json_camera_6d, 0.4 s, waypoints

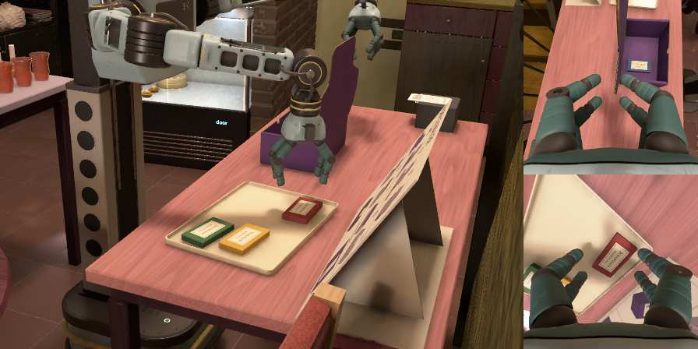R 78 2 1303, -5 92 40, 98 -4 20, 72, tips 19 -44 131, 19 44 131, -19 44 131, -19 -44 131. L 262 -322 1678, -13 95 -30, -96 -5 26, 25, tips 19 21 131, 19 -21 131, -19 -21 131, -19 21 131. Base. Camera 1366, 3 -92 -39
{"right": {"position": [0.078, 0.002, 1.303], "rotation": [-0.202, -0.397, 0.895, 0.978, -0.037, 0.204], "gripper": 0.072, "thumb": [0.019, -0.044, 0.131], "index": [0.019, 0.044, 0.131], "middle": [-0.019, 0.044, 0.131], "ring": [-0.019, -0.044, 0.131]}, "left": {"position": [0.262, -0.322, 1.678], "rotation": [-0.231, -0.319, -0.919, -0.964, -0.049, 0.260], "gripper": 0.025, "thumb": [0.019, 0.021, 0.131], "index": [0.019, -0.021, 0.131], "middle": [-0.019, -0.021, 0.131], "ring": [-0.019, 0.021, 0.131]}, "base": [0.000, 0.000, 0.000]}

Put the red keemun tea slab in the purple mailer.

{"right": {"position": [0.088, 0.023, 1.289], "rotation": [0.403, -0.342, 0.849, 0.914, 0.190, -0.358], "gripper": 0.072, "thumb": [0.019, -0.045, 0.131], "index": [0.019, 0.044, 0.131], "middle": [-0.019, 0.044, 0.131], "ring": [-0.019, -0.044, 0.131]}, "left": {"position": [0.262, -0.322, 1.678], "rotation": [-0.231, -0.318, -0.919, -0.964, -0.050, 0.260], "gripper": 0.026, "thumb": [0.019, 0.021, 0.131], "index": [0.019, -0.021, 0.131], "middle": [-0.019, -0.021, 0.131], "ring": [-0.019, 0.021, 0.131]}, "base": [0.000, 0.000, 0.000]}
